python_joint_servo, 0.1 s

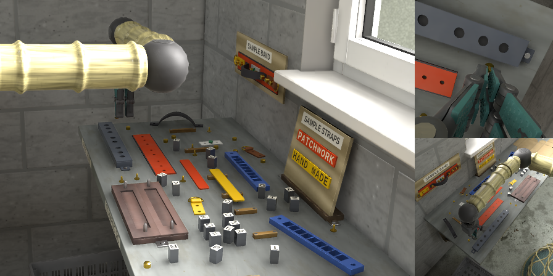R joints 88 7 89 94 -92 -90 93, 656 221 64, 0 -1 -100, 11 99 -1, 4. Torso joints 500. Camera 88 -1552 612, 41 86 -32, 91 -42 4
arm.servo_j([1.529, 0.130, 1.556, 1.635, -1.610, -1.565, 1.615])
arm.gripper.move(0.004)
torso.move(0.500)

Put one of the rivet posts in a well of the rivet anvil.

arm.servo_j([1.523, 0.107, 1.553, 1.653, -1.616, -1.562, 1.691])
arm.gripper.move(0.000)
torso.move(0.497)
